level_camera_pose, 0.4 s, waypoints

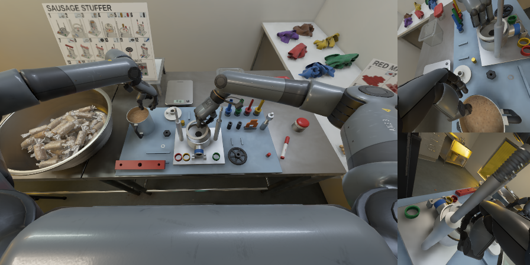R 27 545 376, 0 100 -2, -91 -1 -42, 0, tips 17 33 108, 24 51 109, 6 44 65, -13 42 58. L -244 508 452, -34 92 -21, -79 -40 -47, 25, tips 17 -26 123, 25 -68 124, 6 -67 124, -13 -40 67. Base. Head 0 58. Camera 656, 0 85 52, 100 0 0
R507636344500600498409499458000t500500500i500500500m500500500r500500500 L439627363466592479421460453025t500500500i500500500m500500500r500500500 B500500500 E500500

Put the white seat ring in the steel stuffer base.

R508636343500600501409501458000t501504499i500495497 L439627363466592480421460453025
